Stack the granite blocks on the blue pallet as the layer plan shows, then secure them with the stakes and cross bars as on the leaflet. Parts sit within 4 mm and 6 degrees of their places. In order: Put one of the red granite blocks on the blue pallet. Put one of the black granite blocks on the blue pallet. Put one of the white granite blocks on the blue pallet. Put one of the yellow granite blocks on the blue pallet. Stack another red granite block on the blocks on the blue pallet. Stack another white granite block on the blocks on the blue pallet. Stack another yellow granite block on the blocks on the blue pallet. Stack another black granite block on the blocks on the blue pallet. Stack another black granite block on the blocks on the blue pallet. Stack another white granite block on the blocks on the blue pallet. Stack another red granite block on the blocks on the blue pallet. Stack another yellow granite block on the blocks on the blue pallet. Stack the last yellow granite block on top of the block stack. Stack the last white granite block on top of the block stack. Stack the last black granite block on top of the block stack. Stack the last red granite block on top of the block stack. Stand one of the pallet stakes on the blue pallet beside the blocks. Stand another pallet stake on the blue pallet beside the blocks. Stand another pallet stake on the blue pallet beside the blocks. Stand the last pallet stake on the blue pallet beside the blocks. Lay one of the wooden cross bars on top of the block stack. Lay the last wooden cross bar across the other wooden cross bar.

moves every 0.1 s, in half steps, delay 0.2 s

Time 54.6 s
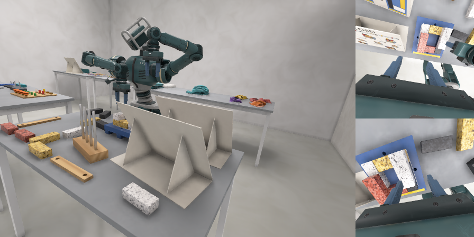C517 R411565529500600501421500561063e350500566 L457516507500600500421500561063e524477542

B467493449
B478495465
B491498484
hold
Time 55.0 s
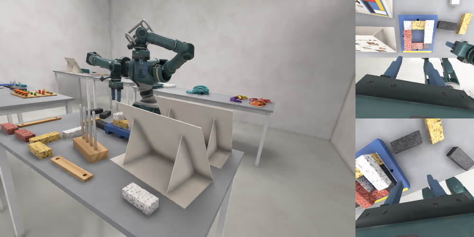C517 R401565545500600500429500571063e344500594 L443516518500600500429500571063e513477544

hold
hold
hold
hold
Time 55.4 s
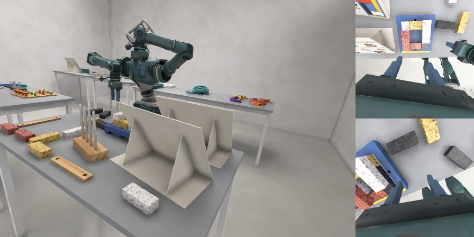C517 R401565545500600501429500571063e344500594 L443517517500600500429500571063e512477543

hold
R494502504 L492508499
R485506512500498500507 L478520503500498500507
R473512523 L455540508
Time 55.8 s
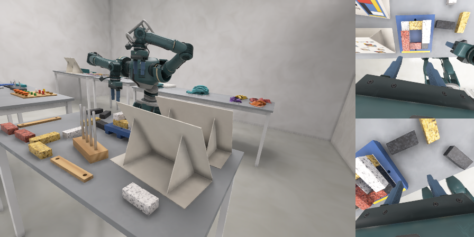C517 R400565545500600501429500571063e344500594 L443517517500600500429500571063e512477543

R460518535500496500500 L437556512500496500500
R446524547500494500500 L420570517500494500500
R436528556500492500500 L413576521500494500500
R431530561502492501500 L408580521499494502500e422500475
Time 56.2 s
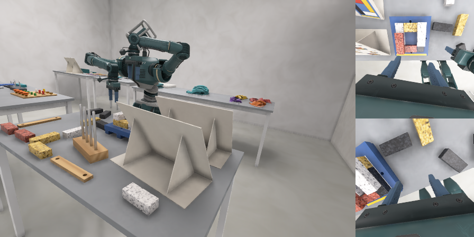C517 R391570553500600500427500568070e335501599 L428530520500600500427500568070e504477539

R430532563502492501500 L409580519499494502500e417502478
R430530563500494500500 L409580519499494502500
R430530563500494500500 L409582519499494502500
R430530563500492500500 L409582519499494502500
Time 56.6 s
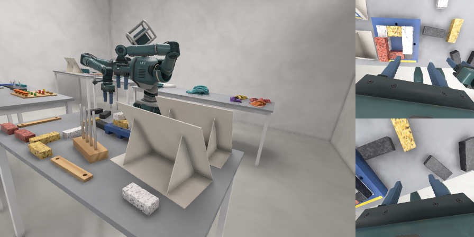C517 R376576566500600500424500564070e321503611 L410547524500600500424500565070e486478534

R430532563502492501500 L409582519500494500500
R431530561500492500500 L409580519500494500500
R431530561500492500500e459510581 L409580519499494502500
R431530561500492500500e465506583 L409580519499494502500
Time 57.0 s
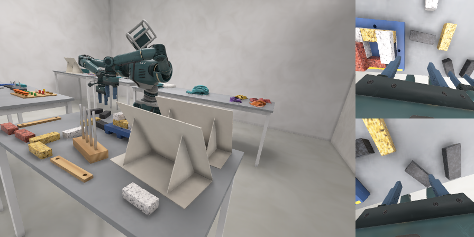C517 R361582579500600500420500560070e310506627 L391564529501600500421500562070e465485532

R431530561501492503500 L409580519499494502500
R434528558499494502500 L411580518499494502500
R439528553500494500500 L414578517499494502500
R451522544 L425566515500494500500
